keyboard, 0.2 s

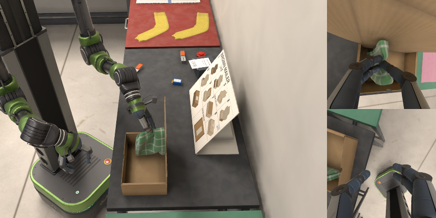R -326 999 701, 16 98 -6, -89 12 -43, 50, tips 0 -34 146, 12 33 147, -12 32 146. L -62 980 858, 41 89 -21, 3 -24 -97, 0, tips 0 5 145, 12 -7 148, -12 -7 145. Base. Camera 1151, -1 71 70, 100 1 0

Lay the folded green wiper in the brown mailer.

L> f19 s7 i1
